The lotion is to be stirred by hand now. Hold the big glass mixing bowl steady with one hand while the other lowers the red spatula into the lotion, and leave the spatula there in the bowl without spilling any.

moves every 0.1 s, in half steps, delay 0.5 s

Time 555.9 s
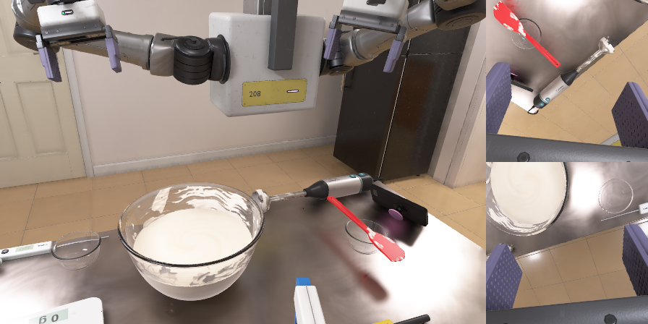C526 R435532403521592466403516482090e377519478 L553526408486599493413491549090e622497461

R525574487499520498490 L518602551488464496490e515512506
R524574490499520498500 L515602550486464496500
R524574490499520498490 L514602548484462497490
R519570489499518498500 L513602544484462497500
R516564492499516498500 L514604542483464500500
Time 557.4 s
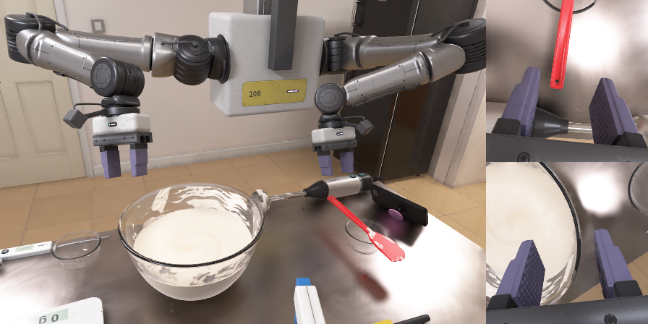C526 R449578396510591460405521523048e379524463 L564596440515590460406500466048e631520458

R502504499 L502506499
R502514499 L502516499
R504532499 L504536499
R503548497 L504554499e497538491
R502560495 L506566498e495550491
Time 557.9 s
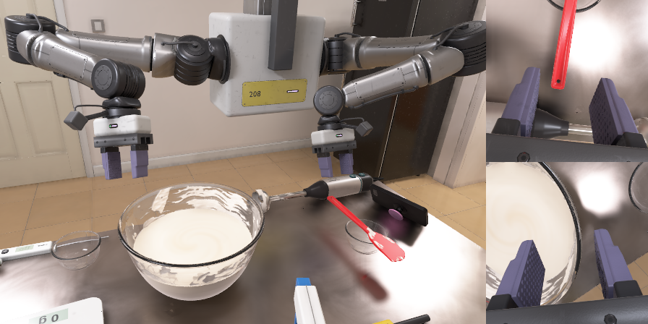C526 R449578396510591460405521524048e379525463 L564597441515590460406500465048e631521457

R502560493 L504568494e495550491
R502556493 L504562492e494548494
R502544493500500500482 L504550492500500500482e499536496
R502532495 L502536495
R501520497 L501524497
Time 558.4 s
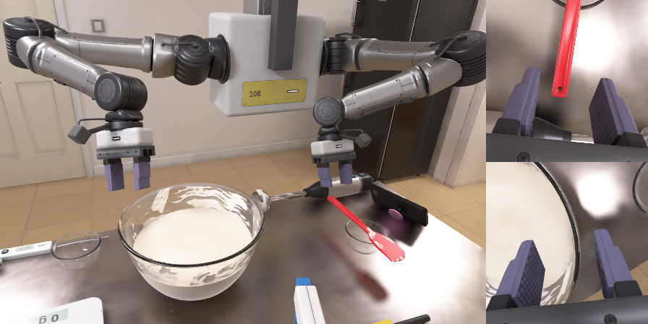C526 R449586395510591460405521524048e380526461 L564605440515590460406500465048e631527456

R499512498 L501512497
L499506498
hold
R500500500500500500470 L500500500500500500469
hold
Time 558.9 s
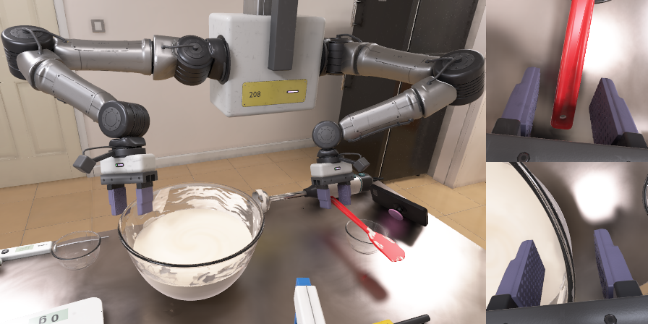C526 R450597394510591460405521524048e381531456 L565619439515590460406500465048e630537455

hold
hold
hold
hold
hold
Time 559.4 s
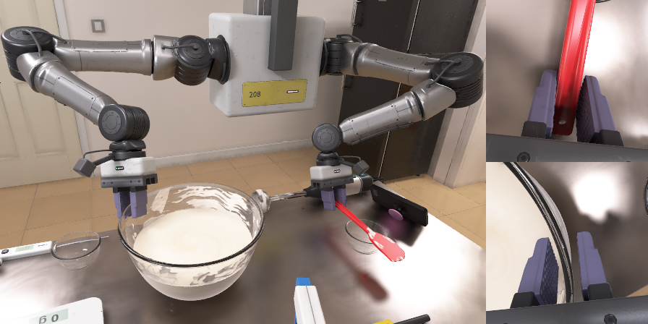C526 R450598394510591460405521524017e381532456 L565620438515590460406500465019e630539455

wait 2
L498498501
L498488501
L498472501
L496450499e501458502
L490428497500502500500e499438503
L481412494500514500500e498428507
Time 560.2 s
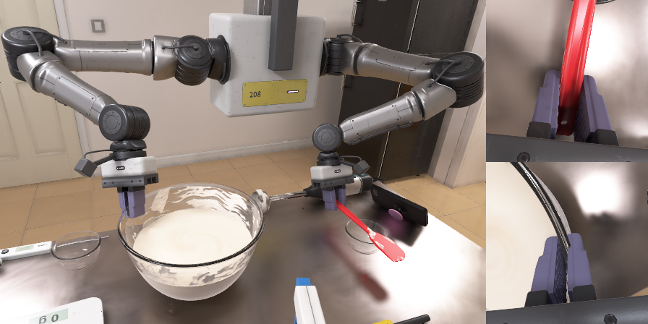C526 R451598393511591460405522523006e381532456 L566620438515590460406500465017e630539455

L473406490500526500500e498420511
L464408487500536500500e498420513
L457414485500538500500e491428511
L451422485504538501500e489436510
L445428483507538502500e479442507
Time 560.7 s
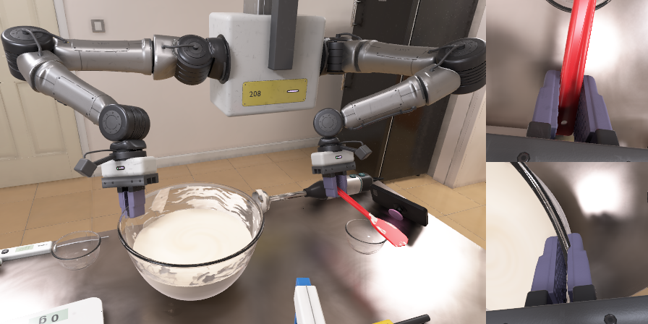C526 R451598393511591460405522523006e381531456 L564608438515590460406500466017e630531455

L440436480511538501500
L436444480515536499500
L434450480518534498500
L434458480518534498500
L433466479520534495500
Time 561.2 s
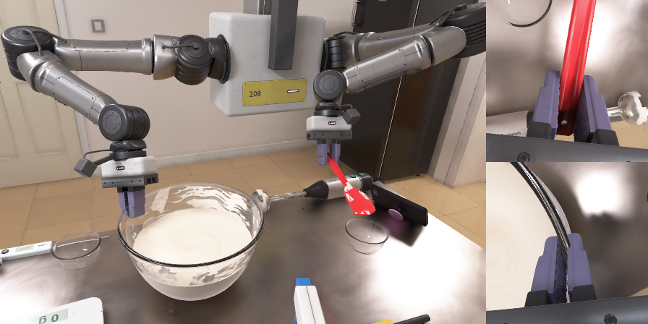C526 R451598394511591460405522523006e381531456 L554585435502591459400500497017e628512458

L431472477521532493500
L431478477520532491500
L431482479520532491500
L432488481519532489500
L434494480519530487500
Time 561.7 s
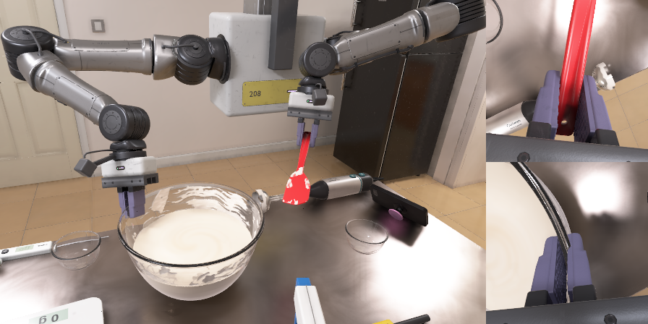C526 R451598394511591460405522523006e381531456 L538572429492596474404500529017e619503456

L440498480517526488500
L450500483515520488500
L464502489512514492500
L475502494507510496500
L488502496503504497500
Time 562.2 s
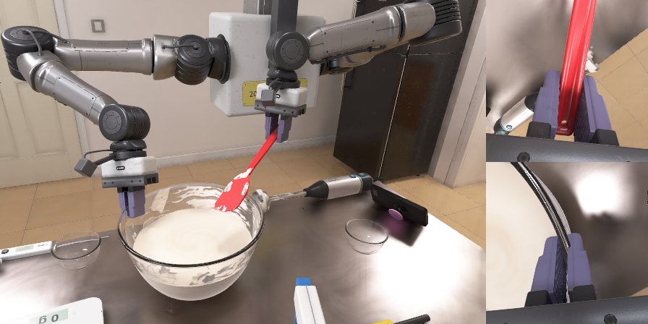C526 R451598394511591460405522523006e381531456 L520567424497600495416500555017e602505448

hold
hold
hold
L498506501502500499500
L497514499505500496500
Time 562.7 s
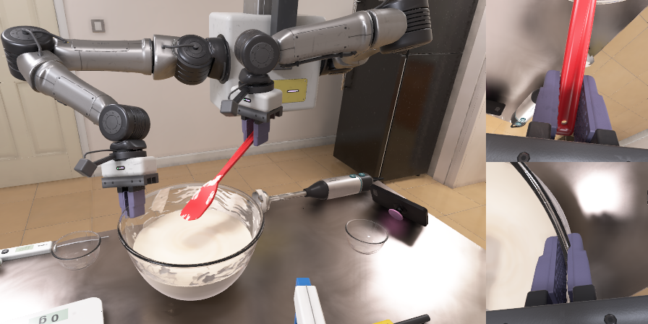C526 R451598394511591460405522523006e381531456 L510567421505600506425500566017e585509443

L497526499511500490500
L497534499514500487500
L495538498514500487500
L495536498514500487500
L494534496513500489500
L494534494509500490500
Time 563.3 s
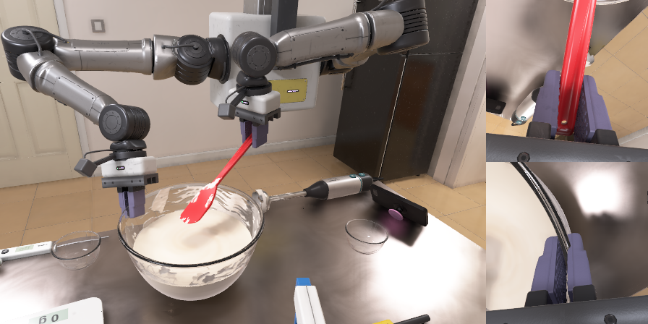C526 R451598394511591460405522523006e381531456 L510569420507599508425500566017e583510443

L494534494510500492500
L491534492508500493500
L490534491508500493500
L490532491504500494500
L494524494503500497500
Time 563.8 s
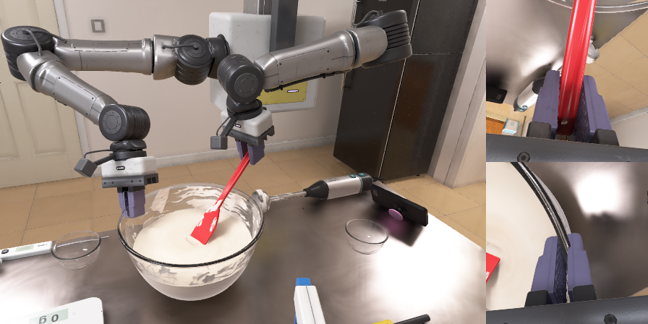C526 R451598394511591460405522523006e381531456 L509578420518596521425500566017e575517441

L494514496e493520498
L497506499e497516497
hold
L500500500
hold
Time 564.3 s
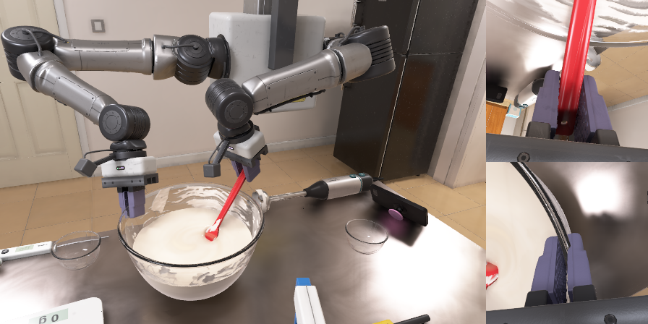C526 R451598394511591460405522523006e381531456 L507586417524593527425500566017e567525440

hold
hold
L496500501
hold
Le499508498
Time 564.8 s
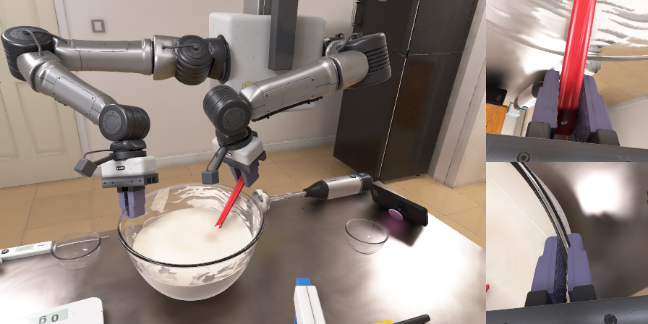C526 R451598394511591460405522523006e381531456 L507588417525593528425500566017e567527440

hold
hold
hold
L498500501500500500523
hold
